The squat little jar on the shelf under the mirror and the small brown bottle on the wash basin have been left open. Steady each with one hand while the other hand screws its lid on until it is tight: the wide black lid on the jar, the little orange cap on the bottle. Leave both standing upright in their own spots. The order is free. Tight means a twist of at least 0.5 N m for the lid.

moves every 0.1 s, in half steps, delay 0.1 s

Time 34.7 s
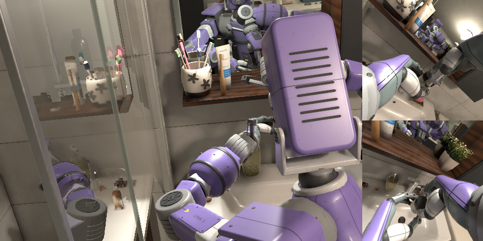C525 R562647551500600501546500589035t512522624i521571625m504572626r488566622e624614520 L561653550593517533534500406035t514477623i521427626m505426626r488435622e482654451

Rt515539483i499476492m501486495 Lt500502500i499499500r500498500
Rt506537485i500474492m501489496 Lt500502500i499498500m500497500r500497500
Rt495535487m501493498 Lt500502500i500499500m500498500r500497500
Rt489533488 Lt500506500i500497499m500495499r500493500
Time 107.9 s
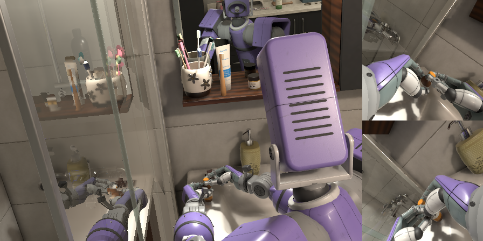C525 R500710570403524507507500600005t515532624i516560625m507545563r490543556e598713490 L498719569560533573575506435025t514475624i520435626m503435625r488440621e491687447

R500500500500510500500
hold
hold
hold
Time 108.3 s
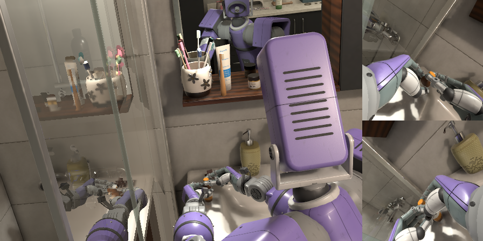C525 R500710570404524514515500599005t514533624i516560625m507545563r490543556e592716485 L499719569561533572575506434025t514475624i520435626m503435626r488439622e491687447

R500500502500506500500
R500500500500512500500
R500500498500516500500e464512466
R500500498500516500500
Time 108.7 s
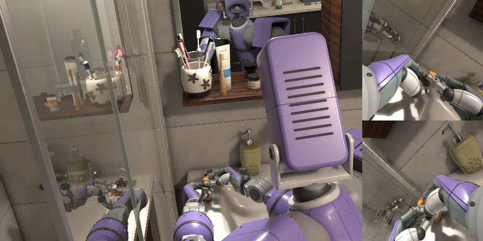C525 R501710570405524517518500598005t514532624i516560625m507545563r490543556e590717482 L499719569561533572575506434025t514475624i520434626m503435626r488439622e491687447

hold
R500500500500506500500
hold
hold
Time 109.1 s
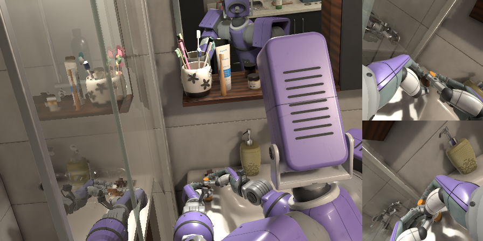C525 R501710570406524524525500597005t514533624i516560625m507545563r490543556e586719478 L499719569561533572575506434025t514475624i520434626m503435626r488439622e491687447

R498500500500510500500e486502488
R498500498500518500500e469506475
R497502496500522500500e458506465
R498502498500522500500e458504465 Lt502464486i500524490r500505498
